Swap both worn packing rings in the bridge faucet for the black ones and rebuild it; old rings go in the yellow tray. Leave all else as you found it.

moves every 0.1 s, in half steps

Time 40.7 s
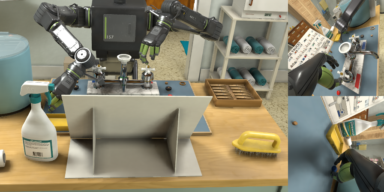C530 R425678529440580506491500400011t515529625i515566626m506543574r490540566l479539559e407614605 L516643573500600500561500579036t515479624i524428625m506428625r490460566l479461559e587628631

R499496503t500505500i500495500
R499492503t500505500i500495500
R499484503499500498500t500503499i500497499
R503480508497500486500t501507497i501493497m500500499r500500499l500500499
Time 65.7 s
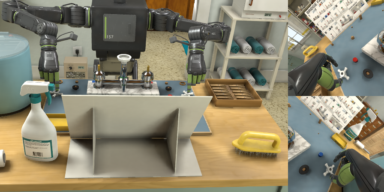C530 R423667556500600499524499403026t514519624i521575626m506544568r490541560l478540554e361621633 L560668568500600500505500600026t515482624i518425626m506457570r490459560l478460554e604638653

R534422512500492500500m500500505r500500503l501498503 L464422506499508498500i497500500m500499504r500500504l500500503
R555420519500490500500i496500500m500499504r500500502l501499503 L444420511500510500500r500500502l500500502
R572426526500488500500r500500502e533454480 L424428513500512500500r500500502
R582440529500488500500m500500501r500500502 L414440515500512500500m500500501
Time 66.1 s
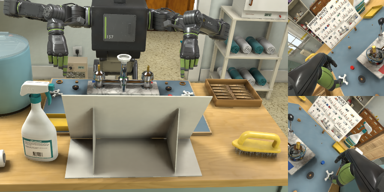C530 R433651559500600499531499405027t515518625i516575626m506543573r490541564l479539558e365613630 L549652569500600500512500599027t515482624i515425626m506456573r490459564l478460558e599632646

R591454530500488500500r500500502l500500501 L406452515500512500500r500501501l501500501e463468454
R596462533500488500500 L401462515500510500500r500501501e458468453
R596472533502490499500i499500500r500499501 L401474515500510500500e454472452
R593480531500490500500 L404482516500512500500r500500501l500501501
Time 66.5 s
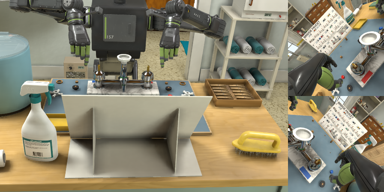C530 R453644566500600500539500408027t515518625i515575626m506544574r490541566l479539559e376605624 L528644572500600500520500598027t515482624i515425626m506456574r490460565l479460559e591626636

R574490525500490500500 L422490514500510500500
R553498520 L444498511500506500500
R527502512499496498500 L470500506
R508500506499498498500
